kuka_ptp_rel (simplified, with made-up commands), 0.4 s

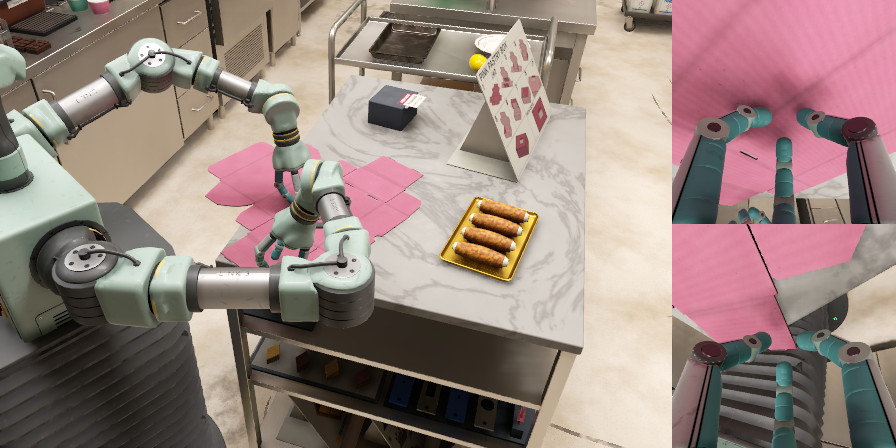R joints 93 50 -92 111 -94 96 -15, 408 -181 37, -27 34 -90, -72 -69 -5, 30, tips 0 -23 147, 20 12 147, -19 12 146. L joints 108 4 -127 65 -64 66 21, 605 -32 22, 2 -24 -97, 100 -7 4, 30, tips 0 23 147, 20 -11 146, -20 -11 146. Torso joints 246. Base. Camera -118 -936 867, 53 57 -62, 73 -68 0

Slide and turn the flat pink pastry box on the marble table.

R: PTP_REL {A1 -1.76, A2 -1.97, A3 0.72, A4 0.92, A5 -0.03, A6 -2.01, A7 2.84}
R: GRIP(29.6)
L: PTP_REL {A1 0.03, A2 -0.01, A3 0.00, A4 0.06, A5 -0.01, A6 -0.03, A7 0.07}
L: GRIP(51.6)
